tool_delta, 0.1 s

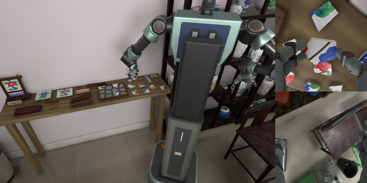R 782 739 1062, 38 87 30, 92 -34 -18, 126, tips 0 -75 146, 12 74 147, -12 74 147. L -40 877 1413, -1 100 0, 68 0 73, 50, tips 0 34 145, 12 -33 147, -12 -33 147. Base. Camera 946, 0 60 80, 100 0 0

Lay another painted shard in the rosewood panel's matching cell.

R500500499500500500500 L508439498500500526485t500490498i500508499m500508499 B500500500
